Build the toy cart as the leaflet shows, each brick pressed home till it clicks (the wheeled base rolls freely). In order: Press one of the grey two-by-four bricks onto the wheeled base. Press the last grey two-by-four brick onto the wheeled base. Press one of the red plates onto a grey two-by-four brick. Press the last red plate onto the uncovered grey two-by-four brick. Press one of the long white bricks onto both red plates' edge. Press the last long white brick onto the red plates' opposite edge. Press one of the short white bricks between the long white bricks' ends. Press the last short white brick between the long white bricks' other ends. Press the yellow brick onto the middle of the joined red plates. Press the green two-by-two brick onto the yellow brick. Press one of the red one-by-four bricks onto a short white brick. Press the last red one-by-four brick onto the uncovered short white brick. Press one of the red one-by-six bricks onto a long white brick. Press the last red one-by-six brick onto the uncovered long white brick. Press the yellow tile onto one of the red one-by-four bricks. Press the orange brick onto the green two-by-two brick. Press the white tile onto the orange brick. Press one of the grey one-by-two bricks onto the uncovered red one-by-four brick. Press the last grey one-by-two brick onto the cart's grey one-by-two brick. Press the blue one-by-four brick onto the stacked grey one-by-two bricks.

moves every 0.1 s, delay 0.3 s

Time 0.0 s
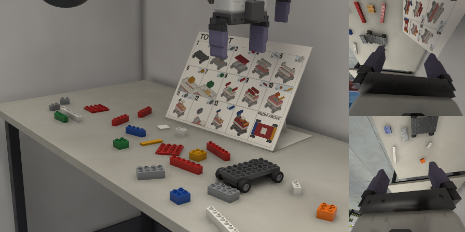C518 R532548496500600500579500561094e455507470 L561543579500600500579500561094e536516655

hold
B501500503
B503500509
B506500518
B510500528
B513500538
B517499546
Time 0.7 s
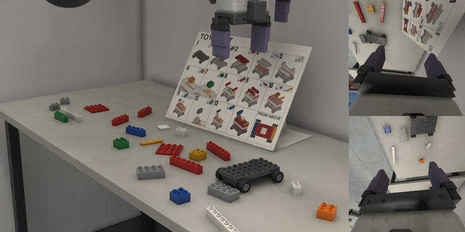C518 R535548497500600500578500563094e459507469 L561543581500600500577500563094e535516656

B519498553
B522497561
B524496566
B527495572
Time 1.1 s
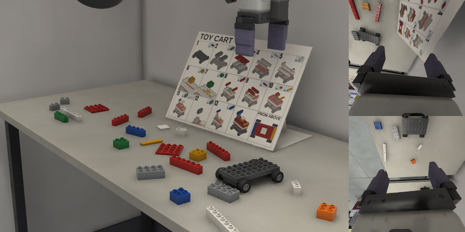C518 R546548503500600500570500571094e471507467 L563543589500600500570500572094e529516660

B528493576
B529490578
B529488580
B528487581
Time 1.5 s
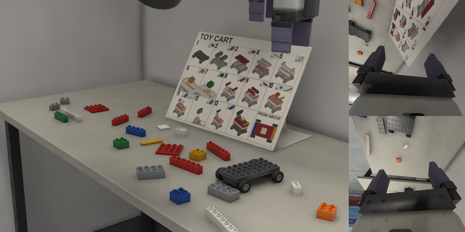C518 R564548515500600500554500584094e497507464 L563543602500600500554500584094e516516665

B528485581
B526484579
B524483577
B521482573
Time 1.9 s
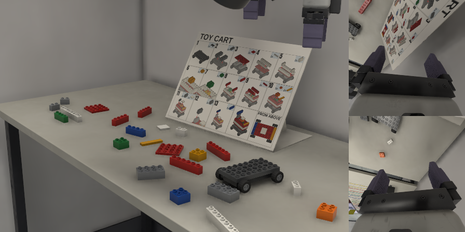C518 R579548530500600500532500595094e526507465 L557543615500600500532500595094e497516665

B519482569
B516484562
B513485556
B511487549
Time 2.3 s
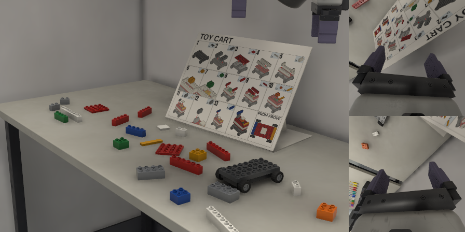C518 R588548546500600500509500600094e552507471 L546543623500600500509500600094e476516658

B509489541
B506491532
B504493523
B502496513
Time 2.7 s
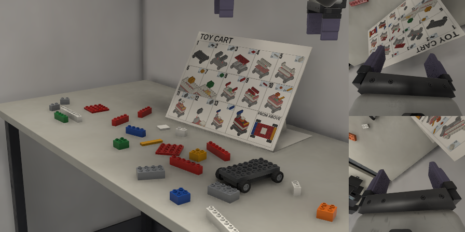C518 R590548557500600500493500600094e567507478 L536543627500600500493500600094e461516649

hold
hold
B500500500
R500503500e500503500 L500503500e500503500
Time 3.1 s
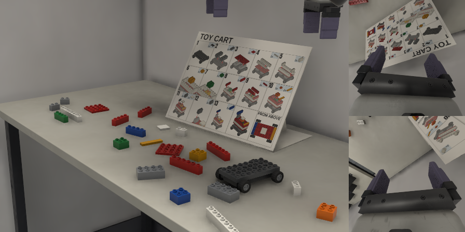C518 R590548561500600500487500599094e573507481 L532543627500600500487500599094e454516644

R500511500e500511500 L500511500e500511500
R500518500e500518500 L500518500e500518500
R500520500e500521500 L500520499e500521500
R500517500e500518500 L500517500e500519500
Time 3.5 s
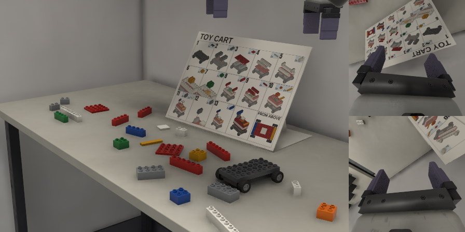C518 R590550561500600500487500599094e573509481 L532545628500600500487500599094e454518644

R500511500e501512500 L500511500e500512500
hold
hold
hold
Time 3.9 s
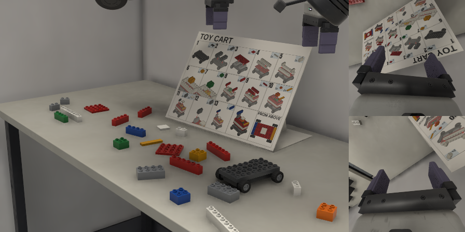C518 R589557561500600500487500599094e573517481 L532552628500600500487500599094e454525644

hold
R491500497500500500460 L494494502500500500490e494489509
R480501493500500500460 L485489506500499500500e484478515
R463505488500500500460 L466493513500497500500
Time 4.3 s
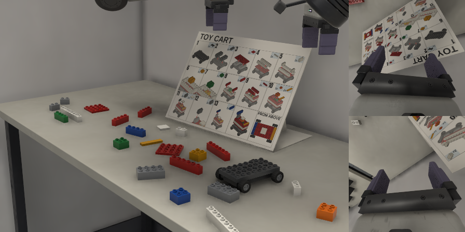C518 R590557561500600500487500599094e573517481 L532552628500600500487500599094e454525644

R450509482500499500500 L450502518500496500500
R440514478 L440511520500494500500
R439516477499499501467 L439517523500492500500e434479452
R440517478 L439521524500492500500e443486441
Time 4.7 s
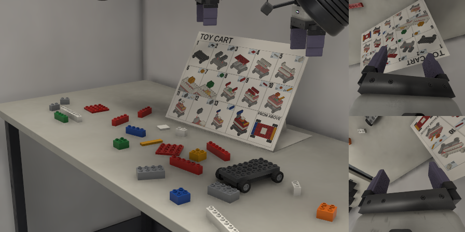C518 R578558558500600500487500599089e571520478 L522549632500600500484500599084e446518647

R440519478500499500500e476519482 L440525523500492500500e457500429
R440521479500499500500e475518483 L442528522501492500500e475514421
R441522479e472518484 L443531521501491501500e491523422
R442524478500498501500e470519485 L444534520500491501500e504527431
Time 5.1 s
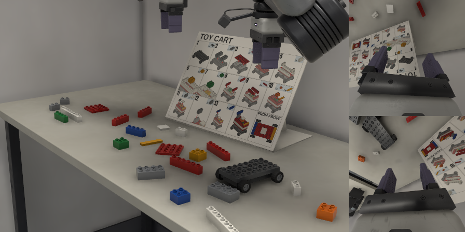C518 R549567547500600500485500599054e559532466 L492558643501600499472501596084e414509620

R443526480e470518485 L446536519500492500500e506518452
R445529480500499500500e469516486 L449539518500492500500e502506474
R445531481500499500500e468514487 L450542519500492500500e501501488
R447535482e468512488 L453546518500492500500e504504496
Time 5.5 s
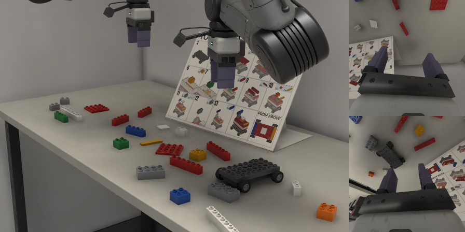C518 R523577537500600500483500599051e546540460 L468572652500600500460501592084e412517593

R451540482500499500500e469510489 L458550516500492500500e508509501
R457545484e471509491 L464554514501493500500
R463549486500499500500e473508494 L470557512501494500500
R474548490e479506499 L481555508500496500500
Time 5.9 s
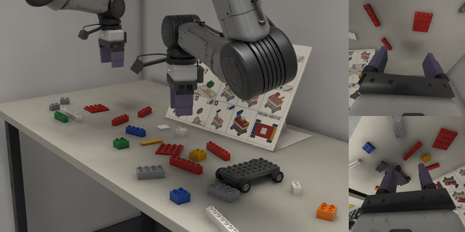C518 R503590530500600500482500598051e536544455 L448588659500600499450501587084e412517590

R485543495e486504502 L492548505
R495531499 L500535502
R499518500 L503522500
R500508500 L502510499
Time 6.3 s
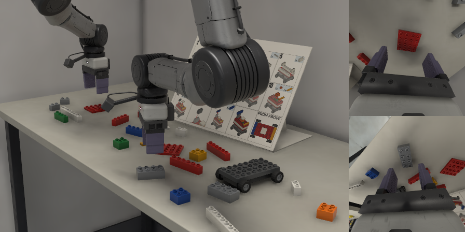C518 R488613525501600500481500598051e523548453 L435613664500600500444500583084e420526595

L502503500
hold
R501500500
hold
